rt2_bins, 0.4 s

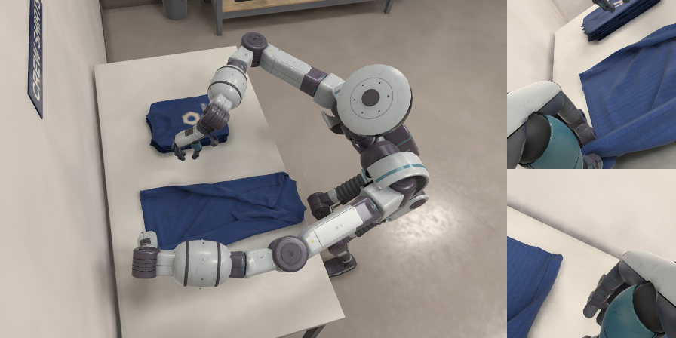R 775 -226 137, -1 0 -100, 96 -26 -1, 25, tips 21 35 153, 30 81 155, 6 81 155. L 982 152 96, 1 -1 -100, -8 100 -1, 0, tips 23 -51 151, 29 -71 154, 6 -71 153. Base. Camera 885 800 1509, -21 -53 -82, -96 29 6

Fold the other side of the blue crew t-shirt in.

0 128 128 128 128 128 128 201 128 128 128 128 128 128 128 128 128 126 150 120 128 128 128 255 128 128 128 128 128 128 128 128 128 128 128 128
